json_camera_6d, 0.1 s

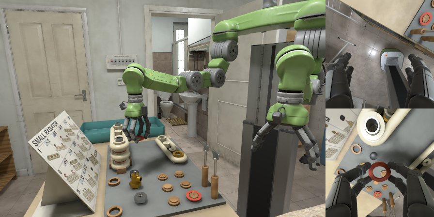R -104 119 788, 3 98 21, 56 -19 80, 37, tips 19 -27 146, 18 26 147, -18 27 146, -18 -27 146. L 344 129 544, 2 98 21, -64 -15 76, 126, tips 18 74 147, 18 -74 147, -18 -74 147, -18 74 147. Base. Camera 458, -2 -98 -21
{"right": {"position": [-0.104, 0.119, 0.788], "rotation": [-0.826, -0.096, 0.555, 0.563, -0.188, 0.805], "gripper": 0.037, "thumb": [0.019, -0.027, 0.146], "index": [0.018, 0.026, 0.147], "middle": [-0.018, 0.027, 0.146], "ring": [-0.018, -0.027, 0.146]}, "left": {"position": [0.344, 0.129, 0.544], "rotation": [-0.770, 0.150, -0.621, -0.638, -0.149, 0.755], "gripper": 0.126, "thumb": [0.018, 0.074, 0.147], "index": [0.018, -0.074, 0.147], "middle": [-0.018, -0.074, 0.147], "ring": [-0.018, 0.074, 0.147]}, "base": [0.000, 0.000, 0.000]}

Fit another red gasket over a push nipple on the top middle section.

{"right": {"position": [-0.162, 0.103, 0.815], "rotation": [-0.826, -0.102, 0.555, 0.564, -0.186, 0.805], "gripper": 0.021, "thumb": [0.019, -0.021, 0.145], "index": [0.018, 0.017, 0.145], "middle": [-0.018, 0.018, 0.144], "ring": [-0.018, -0.017, 0.144]}, "left": {"position": [0.344, 0.129, 0.544], "rotation": [-0.770, 0.150, -0.621, -0.638, -0.148, 0.755], "gripper": 0.126, "thumb": [0.018, 0.074, 0.147], "index": [0.018, -0.074, 0.147], "middle": [-0.018, -0.074, 0.147], "ring": [-0.018, 0.074, 0.147]}, "base": [0.000, 0.000, 0.000]}
